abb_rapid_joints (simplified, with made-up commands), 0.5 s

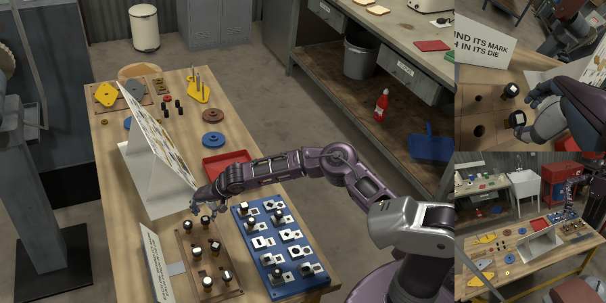R joints 99 11 -121 68 89 -34 35, 632 31 902, 0 0 -100, 87 50 0, 38, tips 13 14 104, 20 64 105, 6 64 105, -8 34 56, -17 33 50. Torso joints 628. Base. Camera -82 446 1843, 63 -43 -65, -57 -83 1
MoveAbsJ [99.3,11.0,-121.3,68.0,88.7,-34.0,35.2], v10, fine, tool0;
g_MoveTo 37.6;
Set_thumb [12.7,14.0,104.5];
Set_index [20.4,64.3,105.4];
Set_middle [5.5,64.1,105.0];
Set_ring [-8.1,33.6,55.7];
Set_little [-17.5,33.1,49.6];
Set_torso [627.6];
Set_base [0.0,0.0,0.0];

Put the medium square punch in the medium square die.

MoveAbsJ [95.2,11.7,-118.8,67.5,81.9,-33.9,38.2], v50, fine, tool0;
g_MoveTo 38.0;
Set_thumb [12.8,13.6,104.5];
Set_index [20.3,64.7,105.4];
Set_middle [5.5,64.9,105.0];
Set_little [-17.3,33.1,49.8];
Set_base [0.0,-0.2,0.0];
